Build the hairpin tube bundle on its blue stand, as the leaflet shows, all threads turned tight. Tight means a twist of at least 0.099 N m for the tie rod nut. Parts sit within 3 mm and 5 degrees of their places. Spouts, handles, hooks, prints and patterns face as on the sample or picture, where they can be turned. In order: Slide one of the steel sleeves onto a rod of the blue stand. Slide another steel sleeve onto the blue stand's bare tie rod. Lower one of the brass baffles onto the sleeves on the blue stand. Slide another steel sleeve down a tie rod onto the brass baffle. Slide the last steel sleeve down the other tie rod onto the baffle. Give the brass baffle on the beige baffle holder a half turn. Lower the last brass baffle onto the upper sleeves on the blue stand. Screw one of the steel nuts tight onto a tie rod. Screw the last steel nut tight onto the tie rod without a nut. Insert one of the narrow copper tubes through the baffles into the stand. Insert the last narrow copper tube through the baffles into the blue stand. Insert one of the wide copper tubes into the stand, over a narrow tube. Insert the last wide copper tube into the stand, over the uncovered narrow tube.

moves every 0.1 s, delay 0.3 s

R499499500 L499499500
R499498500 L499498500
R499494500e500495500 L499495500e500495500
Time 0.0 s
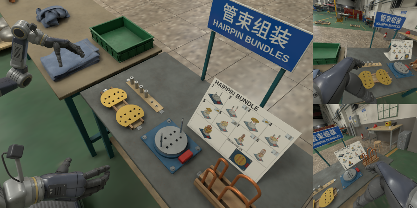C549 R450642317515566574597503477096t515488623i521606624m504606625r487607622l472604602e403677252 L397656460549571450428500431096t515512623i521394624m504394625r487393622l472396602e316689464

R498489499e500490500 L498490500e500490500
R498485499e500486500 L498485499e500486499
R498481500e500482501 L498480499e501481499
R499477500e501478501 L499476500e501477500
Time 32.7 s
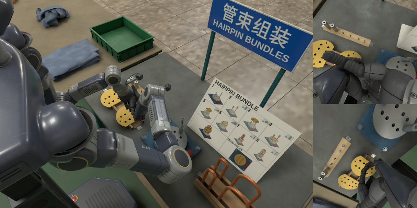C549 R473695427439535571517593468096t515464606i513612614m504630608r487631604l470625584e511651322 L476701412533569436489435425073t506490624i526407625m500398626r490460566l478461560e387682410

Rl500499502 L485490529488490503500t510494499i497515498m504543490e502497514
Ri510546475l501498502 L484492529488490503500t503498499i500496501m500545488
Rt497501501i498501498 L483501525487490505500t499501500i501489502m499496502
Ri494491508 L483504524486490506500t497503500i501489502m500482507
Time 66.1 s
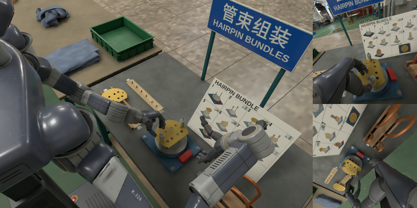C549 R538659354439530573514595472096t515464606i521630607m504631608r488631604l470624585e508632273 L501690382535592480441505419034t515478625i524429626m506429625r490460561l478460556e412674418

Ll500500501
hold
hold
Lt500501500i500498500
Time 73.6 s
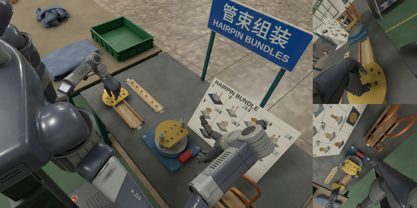C549 R538659354439530573514595472096t515464606i521630607m504631608r488631604l470624585e508632273 L437726462500600500415500552015t512474624i516433625m506456574r490460566l478461559e382681413

L498502500500450499500t511507501i497492500
L498502500500450500500t512508502
L499502499500452499500t513508502i497491501
L499502499500455499500t514508502e503493469
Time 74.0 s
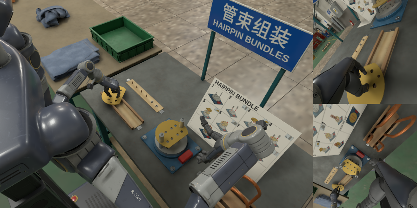C549 R538659354439530573514595472096t515464606i521630607m504631608r488631604l470624585e508632273 L437726463500600501401500487014t508474623i516433625m506456574r490460566l478461559e382683393

L499503499500457499500i497490501
L499503500500458499500t514508501e508496486
L500503499500458499500t515508501i497489501
L500503499499458499500i496489501
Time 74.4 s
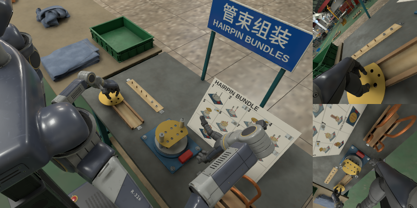C549 R538659354439530573514595472096t515464606i521630607m504631608r488631604l470624585e508632273 L437725463499600501432500426016t511475624i515433625m506456574r490460566l478461559e382681377

L501503500499457499500t514509501i496488501
L501503501500458499500
L498504501500460500500t513510501i496487501
L497504502500465500500
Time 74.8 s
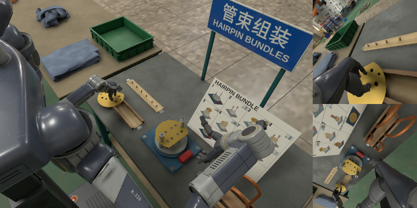C549 R538659354439530573514595472096t515464606i521630607m504631608r488631604l470624585e508632273 L437725463500600500487500401016t514475624i515432625m506456574r490460566l478461559e384680376

L500503505500472501500i496486501e503494564
L504503506500480500500t513510502e512493544
L506503506500486500500t513511502i496485502e512494530
L505503505500491500500i497485502e510495519
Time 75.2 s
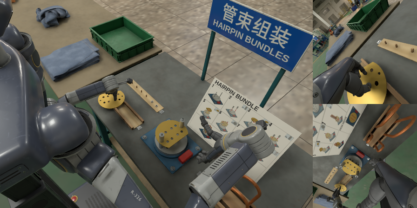C549 R538659354439530573514595472096t515464606i521630607m504631608r488631604l470624585e508632273 L438725463500600501541500409016t515475624i515433625m506456574r490460566l478461559e378683404

Lt512512501i497485501
Lt511513501i497484501
Lt510514501
Lt509515501i498484500
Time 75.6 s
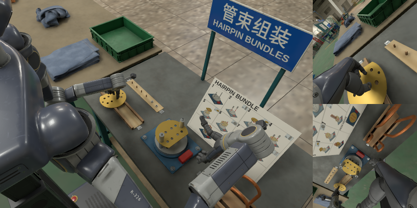C549 R538659354439530573514595472096t515464606i521630607m504631608r488631604l470624585e508632273 L440725466499600501560501420015t517474624i514432626m506456574r490460566l478461559e382680418

Lt507516501
Lt506517501
Lt504517501i498484501
Lt503517501
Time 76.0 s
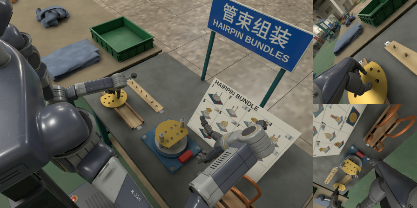C549 R538659354439530573514595472096t515464606i521630607m504631608r488631604l470624585e508632273 L440725466500600501560501420015t519473624i515431626m506456574r490460566l478461559e383680418

Lt502517501
Lt502517501i498484501
L499504499t501516501
R496500504 L499500499t500516501
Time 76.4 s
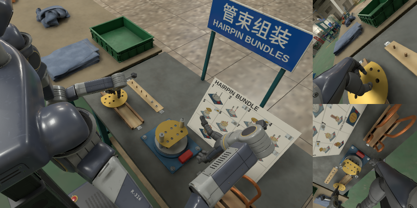C549 R538659354439530573514595472096t515464606i521630607m504631608r488631604l470624585e508632273 L440725466500600501560501420017t519475624i515430625m506456574r490460566l478461559e383680418

R487501513500499500500 L499490499498500499500t499516501
R477503523 L498482500496499497500t498516501
R468504532e502507507 L496482503492499494500t497498500i500504500
R463505538500499499500 L495486504488499491500t498477497i503524497m500500498r500500498l501500499
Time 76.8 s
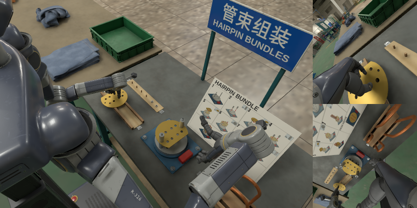C549 R538659355439530573514595472096t515464606i521630607m504631608r488631604l470624585e508632273 L440725466500600501561501420019t519477624i515429625m506456574r490460566l478461559e383680418

R461506540 L495489504486498490500t500465492i505535492m500500497r500500497l501500497
R461506540500499500500 L495490504485498490500t502464488i505534488m500500497r500500497
R462506539e509505520 L496491504485499489500t499508502i499491502m500500502r500500502l500500502
R462506539500499500500 L496492504486499489500m500500502r500500502l500500502
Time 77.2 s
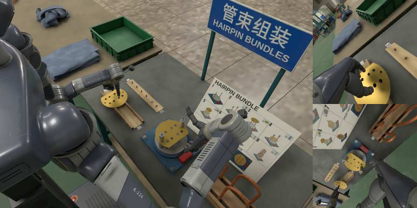C549 R525661368438531572515595472096t515464606i521630607m504631608r488631604l470624585e508636276 L440718466508599489561487422026t516482625i515426626m506456574r490460566l479461559e382680419

R462506539500499500500 L496492504486499489500m500500502r500500502
R462507539500499500500 L495492504486498490500i499494501m500500501l500500501
R463509539e510503532 L495492504486498490500e496495511
R464512539 L495492504486499489500
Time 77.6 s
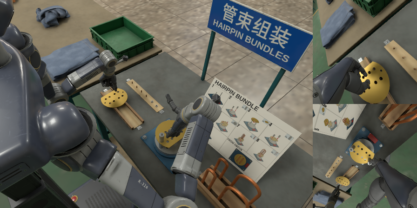C549 R509664385437531571515595473096t515464606i521630607m504631608r488631604l470624585e512639284 L439714467524592469558460429009t516470624i516436624m506456573r490460565l479461559e381679421

R465515538 L496492503485499489500
R466519538500500500500 L496492502485499490500
R468521537e501506539 L496492502486498490500
R469523537e499505539 L497493503486498489500
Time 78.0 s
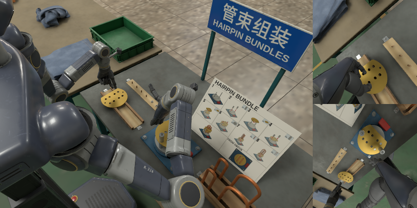C549 R492668403436531570516595473096t515464606i521630607m504631608r488631604l470624585e515641298 L438710469539578451551437442019t515477625i515430625m506456574r490460566l479461560e379678424

R470524537e496506540 L496493503486499489500
R469524537 L496492502486499490500
R469523536 L497493501487499491500
R470523536 L498494501489499492500
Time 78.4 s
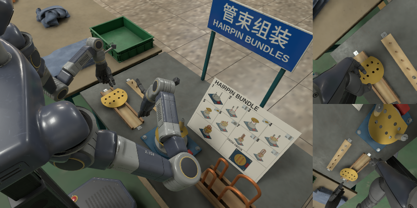C549 R478677420436531570515595473096t515464606i521630607m504631608r488631604l470624585e516645316 L437706469552557437541418459019t515477625i515430625m506456574r490460566l479461560e379676428

R470524537e485503543 L498496500492499494500
R470523536e483500542 L499497500495499496500
R472521534e480501539 L499498499
R476519530e479501534
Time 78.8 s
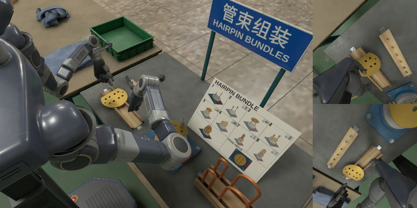C549 R464688437435531570515595473096t515464606i521630607m504631608r488631604l470624585e511649334 L436702470560536428529407477019t515477625i515430625m506456574r490460566l479461560e379674432

R483514522 L500499498500500500500
R490508513
R496503504
R499500500500500500500
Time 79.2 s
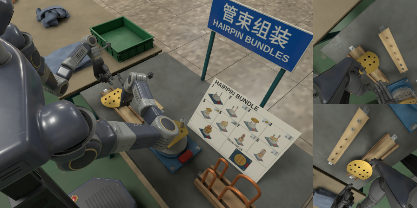C549 R451698453435531570515595472096t515464606i521630607m504631608r488631604l470624585e502649351 L436701471561530427525405482019t515477625i515430625m506456574r490460566l479461560e379674432

hold
hold
hold
R500499498
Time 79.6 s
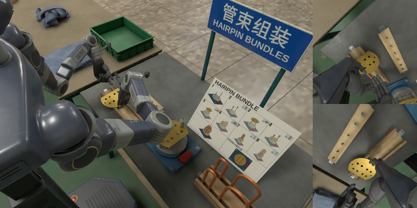C549 R448701457436531570515595472096t515464606i521630607m504631608r488631604l470624585e499649355 L436701471562530427525405482019t515477625i515430625m506456574r490460566l479461560e379674432

R501499497
R502499497 L500499497
hold
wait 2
Lt500502500i500496500m500500501
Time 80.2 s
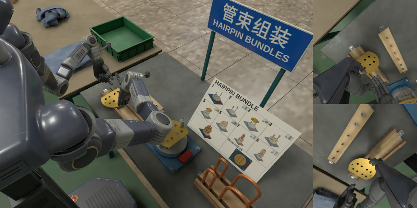C549 R449700456436531570516595472096t515464606i521630607m504631608r488631604l470624585e499649354 L436701471561530427525405482019t515477625i515430625m506456574r490460566l479461560e379674432

Lt499515502i500482500m499497511r499500506l500500501
Lt499536497i500464494m498473534r498491529l501500515
Lt500549486i502454486m498435537r497456547l497481540
Lt499542482i503462484m499422519r496422534l492439538
Lt499524485i503479489m500446500r498423507l490420509
